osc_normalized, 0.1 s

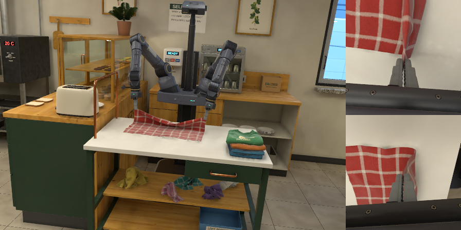R 452 -326 911, 1 6 -100, -100 -6 -1, 2. L 473 169 887, 2 -18 -98, -100 2 -2, 3. Base. Camera 2503 169 1452, -96 -11 -27, -13 99 6

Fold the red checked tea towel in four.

[0.057, -0.006, -0.025, -0.001, 0.013, -0.032, 0.95, 0.049, -0.009, -0.011, 0.015, 0.031, 0.002, 0.91, 0.000, 0.000, 0.000]
